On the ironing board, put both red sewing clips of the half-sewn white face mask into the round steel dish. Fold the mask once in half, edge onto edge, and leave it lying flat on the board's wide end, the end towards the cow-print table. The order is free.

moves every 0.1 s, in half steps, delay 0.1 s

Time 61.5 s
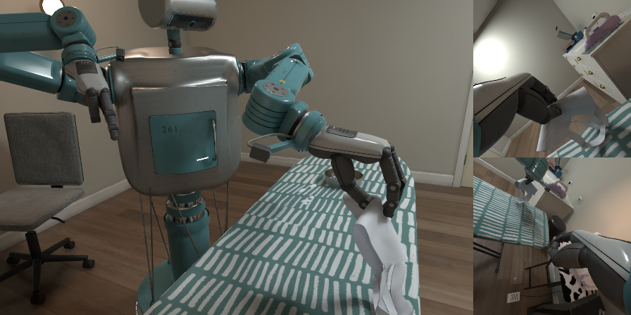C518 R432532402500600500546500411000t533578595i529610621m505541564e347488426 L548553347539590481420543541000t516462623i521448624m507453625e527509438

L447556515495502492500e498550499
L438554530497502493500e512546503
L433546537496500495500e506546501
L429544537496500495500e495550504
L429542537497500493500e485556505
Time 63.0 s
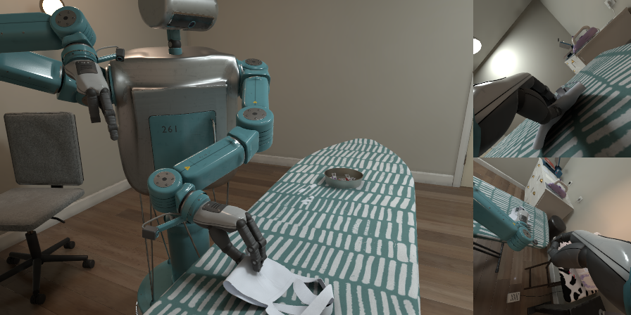C518 R432532402500600500546500411000t533578595i529610621m505541564e346488426 L502587368551582473428557538000t516462623i521448624m507453625e508544442

L497502501
hold
hold
hold
Lt501483494i499507497m498506497
Lt500494498i500499500m498498499
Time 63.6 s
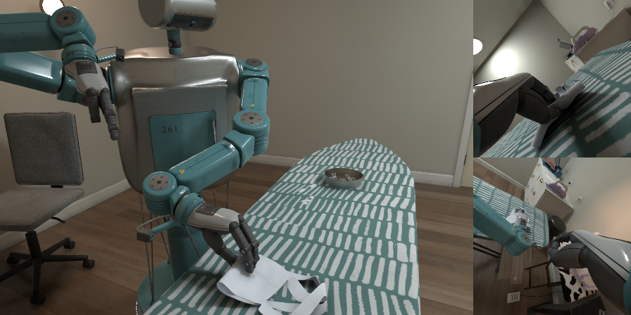C518 R432532402500600500546500411000t533578595i529610621m505541564e346488426 L500589369551582473428558538000t516462623i521448624m507453625e506545443

Lt499505500i500490501m499486500
Lt499509501i500489501m499483501
Lt499511501i500489501m500485500
Lt500506501i500495501m500494500
hold
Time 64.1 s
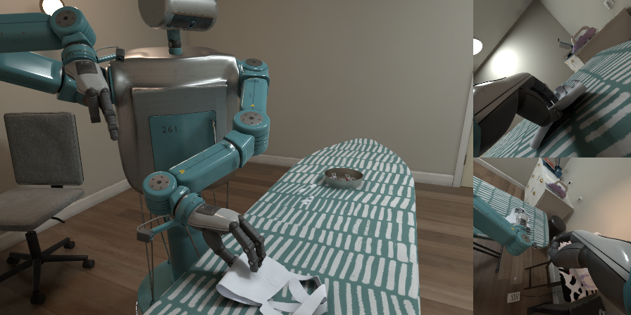C518 R432532402500600500546500411000t533578595i529610621m505541564e346488426 L500589368551582473428558538017t515469624i521437625m504437625e506545443

hold
L492494505503500507500
L478482513509500517500
L475474518513500524500
L485474521514500527500
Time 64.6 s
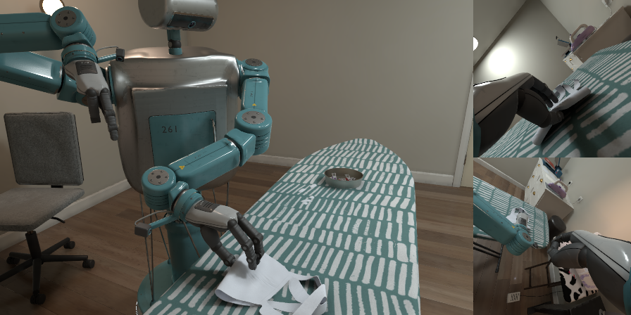C518 R432532402500600500546500411000t533578595i529610621m505541564e346488426 L498587370546585476425552540021t515471624i521435626m504436625e508544442

L494478525516500531500e547476491
L502480527517498534500e556466492
L507480527519500535500e560464494
L509480528519500535500e559466498
L510484527517500534500e556468501
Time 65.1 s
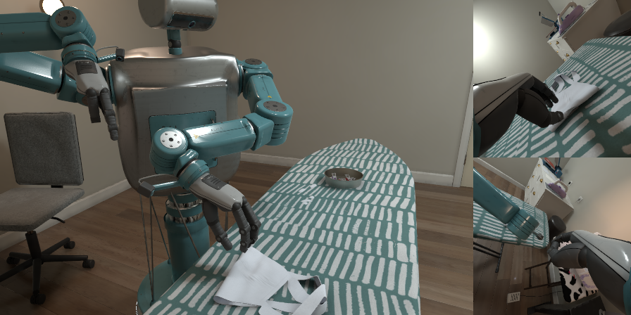C518 R431532402500600500546500411000t533578595i529610621m505541564e346488426 L495582377520597489414522546021t515471624i521435626m504436625e521538440

L508486526518500532500e552472503
L506488520513500524500e537480504
L503492511508500514500e520486502
Le507490500
L502500501
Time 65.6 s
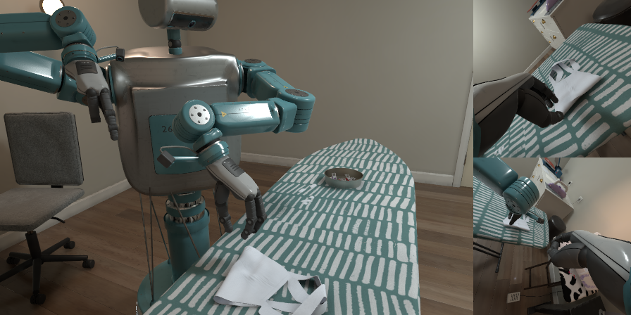C518 R432532402500600500546500411000t533578595i529610621m505541564e346488426 L496578383495600502412495547021t515471624i521435626m504436625e532531441

hold
hold
L500504500i500502500
L504524498500498500500t500495500i500505500m500505500e500500500
L508544498i500505500e502502501
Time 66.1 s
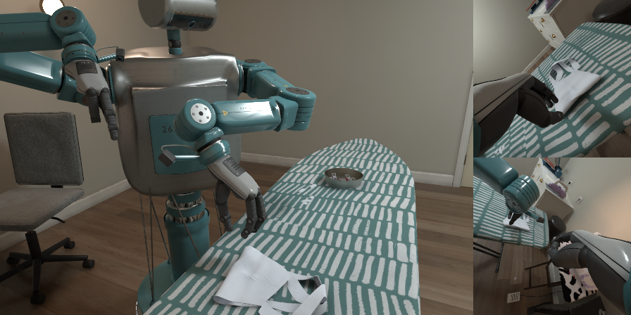C518 R432532402500600500546500411000t533578595i529610621m505541564e346488426 L496578383495600502412495547020t515471624i521436626m504436625e533531441

L508550498t500498500i500502500m500502500e501510503
L504548500t500495498i500505498m500501499
L500536500t500499500i500501500m500501500
L500522500t500496499i500504499m500502500
L500510500t501489497i499508498m500504499
